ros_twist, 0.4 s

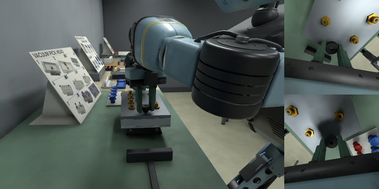R 488 -202 112, 1 0 -100, 96 -26 0, 29. L 487 43 109, 0 -1 -100, -95 -33 0, 29. Base. Camera 541 596 309, -8 -96 -28, -100 8 0

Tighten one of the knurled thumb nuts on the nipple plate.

right_twist: {linear: {x: 0.000, y: 0.000, z: 0.002}, angular: {x: 0.02, y: 0.01, z: -1.93}}
right_gripper: {position: 0.000}
left_twist: {linear: {x: -0.001, y: 0.000, z: -0.001}, angular: {x: 0.00, y: 0.00, z: -1.91}}
left_gripper: {position: 0.000}
cmd_vel: {linear: {x: 0.000, y: 0.000}, angular: {z: 0.000}}
